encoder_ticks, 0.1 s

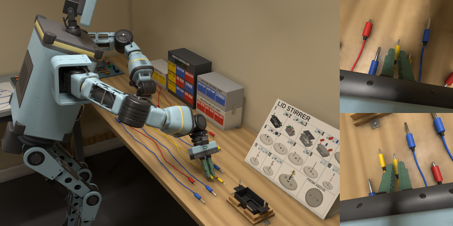R joints 110 70 -111 88 -128 77 -62, 478 -626 29, 5 -60 -80, -100 -6 -2, 9. L joints 117 -9 -121 84 -76 95 10, 385 35 30, -13 59 -79, 98 20 -1, 9. Torso joints 422. Base. Camera -172 -1726 970, 35 81 -47, 92 -39 0
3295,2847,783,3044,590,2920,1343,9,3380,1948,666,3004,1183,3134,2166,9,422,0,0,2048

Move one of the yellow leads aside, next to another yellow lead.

3276,2838,780,3030,586,2902,1353,0,3362,1944,656,2988,1174,3126,2165,0,422,0,0,2048
